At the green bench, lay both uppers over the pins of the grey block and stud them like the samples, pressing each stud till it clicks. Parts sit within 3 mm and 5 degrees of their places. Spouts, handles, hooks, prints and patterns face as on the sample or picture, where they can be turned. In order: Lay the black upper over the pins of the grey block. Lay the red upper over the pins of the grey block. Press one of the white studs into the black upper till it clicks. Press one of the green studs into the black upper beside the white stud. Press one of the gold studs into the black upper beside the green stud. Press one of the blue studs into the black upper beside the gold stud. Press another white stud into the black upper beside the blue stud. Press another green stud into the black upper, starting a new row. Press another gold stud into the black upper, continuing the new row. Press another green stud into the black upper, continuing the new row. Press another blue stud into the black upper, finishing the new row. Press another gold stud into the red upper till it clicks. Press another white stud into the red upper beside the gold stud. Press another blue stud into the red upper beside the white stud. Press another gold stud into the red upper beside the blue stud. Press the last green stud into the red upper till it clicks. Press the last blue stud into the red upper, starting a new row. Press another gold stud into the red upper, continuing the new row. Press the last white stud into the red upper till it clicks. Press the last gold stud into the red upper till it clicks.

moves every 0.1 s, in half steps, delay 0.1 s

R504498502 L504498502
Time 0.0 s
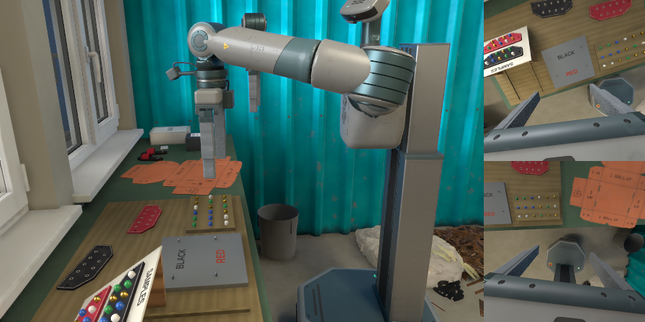C517 R511552569500600500512500599128e513496653 L485564448500600500512500599128e563514419

B502504500
B505516501
L500498500 B510530502
B515543502
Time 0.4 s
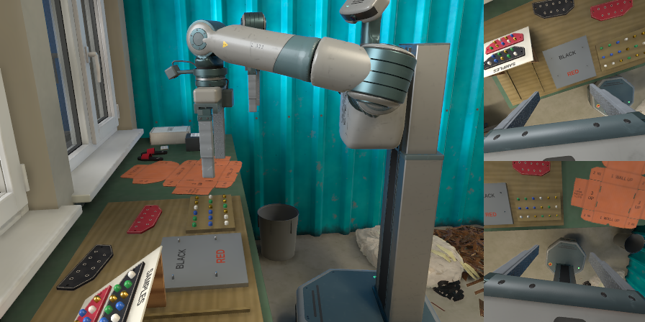C517 R510551566500600500512500599128e511496650 L484563445500600499512501599128e562514417

B517550502
B517551503
B516545503
B513535502
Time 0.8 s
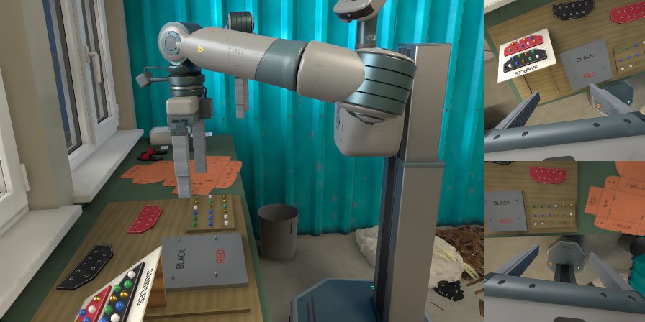C517 R499552540501600501511499599128e499496626 L473565419500600501511499599128e552514393

B507521501
hold
hold
hold
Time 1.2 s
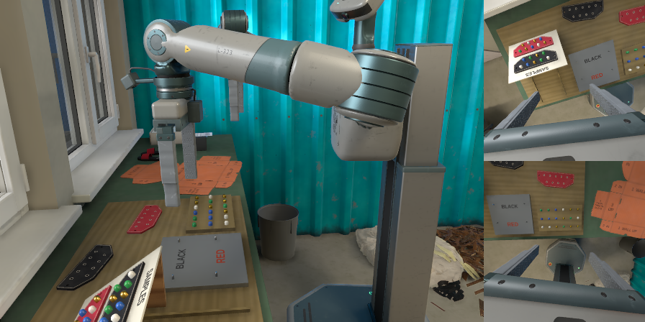C517 R497552537500600500511500599128e497496621 L472563415500600500511500599128e550514388

hold
hold
hold
hold
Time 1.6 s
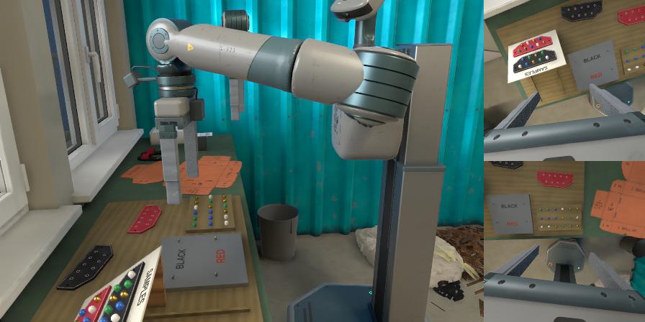C517 R497552536500600501511499599128e497496620 L471564415500600500511500599128e550514388

hold
hold
hold
hold
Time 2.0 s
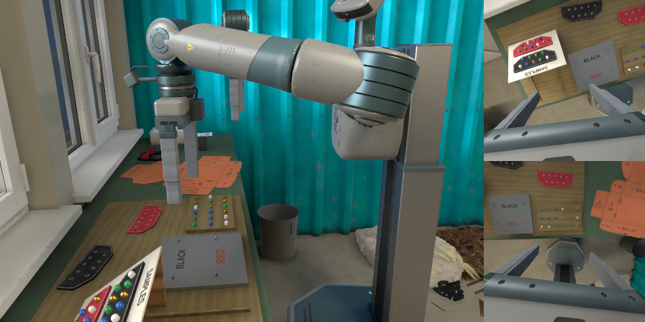C517 R497552537500600500511500599128e497496621 L472564415500600500511500599128e550514388

R516498530 L482512513500514500460e478496509
R530498565 L459526528500528500460e455492518
R545498601 L429546547500546500460e430480532
R552498623 L408558559499558502489
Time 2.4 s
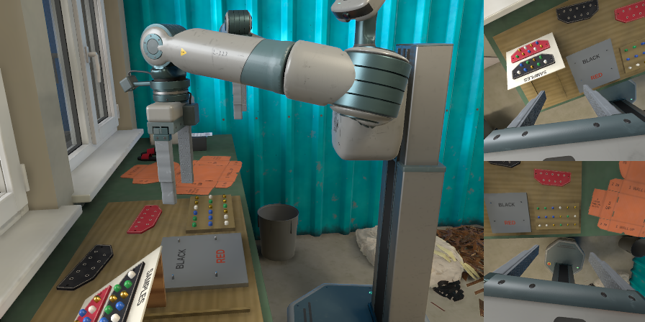C517 R501552545500600500511500599128e499496629 L466568419500600500524500597087e545512390

R558500633 L396568564499566502500
R562498634 L391572566499570502500
R562498634e552510627 L391572566499572502500
R562498634e563510628 L389572565501572503500
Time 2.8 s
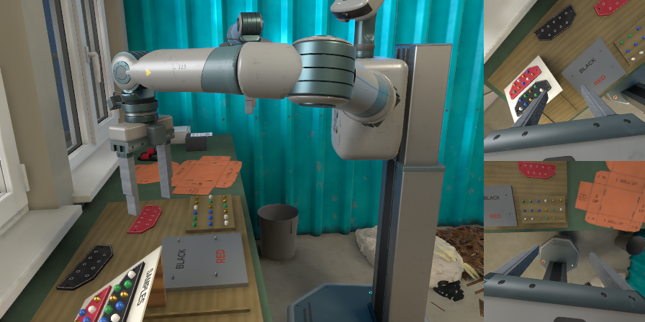C517 R509552564500600500511500599128e503497645 L450578428501600500555500584085e532510397

R563498637e572516628 L388572566501570503500
R563500637e579524627 L390572567501570503500
R563498637e589528626 L388572566501570503500
R561500636e600530625 L388572566501572503500
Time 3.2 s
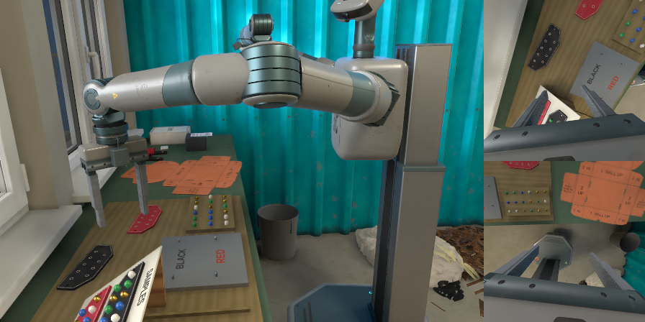C517 R520552590500600500511500599128e519500673 L429592440501600500587499550085e509513414

R564498635 L391574566500572504500
R561498632 L394578563498572504500
R555498617 L403588559498570504500
R544500594 L417596550499566502500e424584619
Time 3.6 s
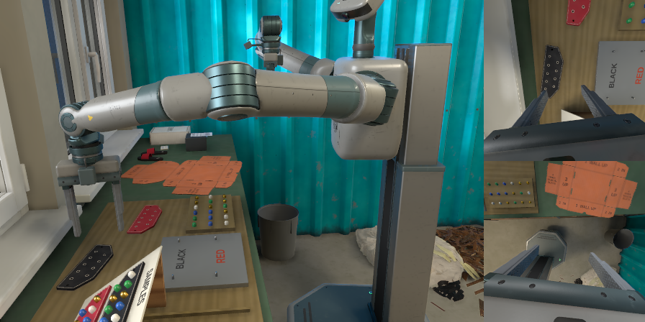C517 R529552609500600500511501599128e534504688 L412604450501600500599499516085e496519427

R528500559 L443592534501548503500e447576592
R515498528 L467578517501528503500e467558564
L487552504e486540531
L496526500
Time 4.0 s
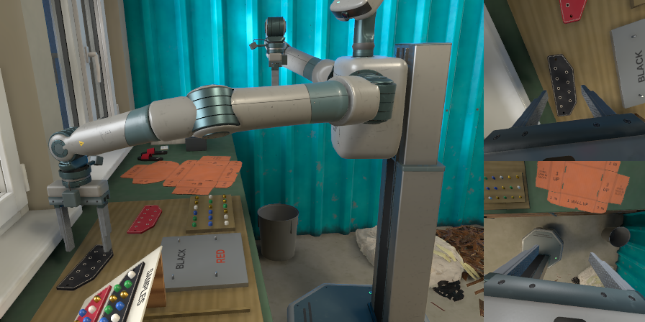C517 R533552619500600500511500599128e546510698 L403620456501600500599499489085e485533445

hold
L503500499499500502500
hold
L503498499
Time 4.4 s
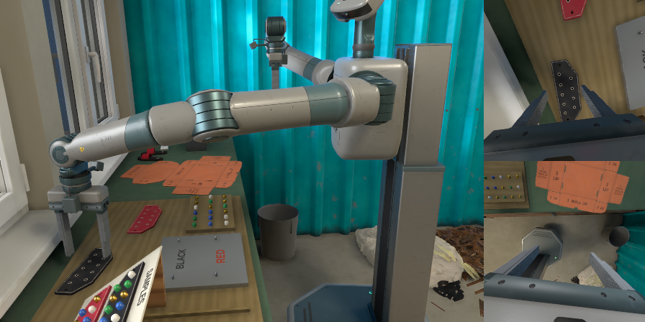C517 R533552619500600500511500599128e546509698 L402621456500600500599500488085e485534445

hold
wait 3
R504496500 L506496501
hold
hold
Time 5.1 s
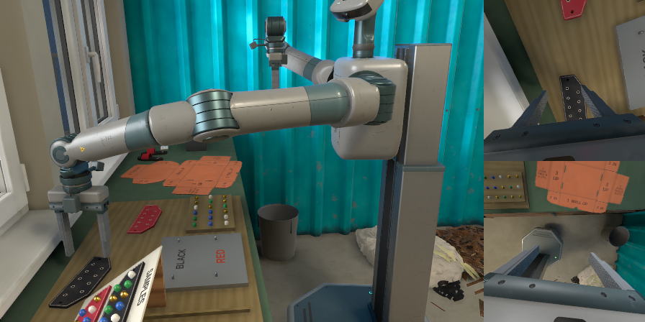C517 R533552619500600500511500599128e546509698 L403621456500600500599500488085e485534444

hold
hold
L509498478
L514500455500502500500
L520502429
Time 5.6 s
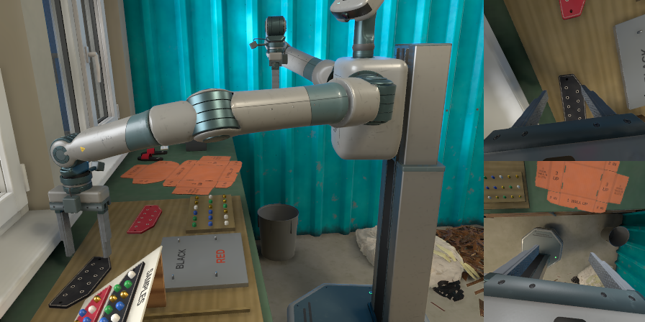C517 R533552619500600500511500599128e546509698 L403621453500600500599500488085e486534442

L523506420500504500500
L520514429
L515524449
L508532475500502500500
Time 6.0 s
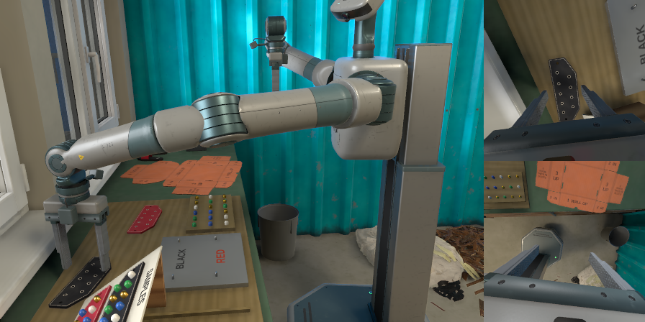C517 R534551619500600500511500599128e546509698 L406623442500600500599500487085e489535437

L505536489
L504526497
hold
L503502499
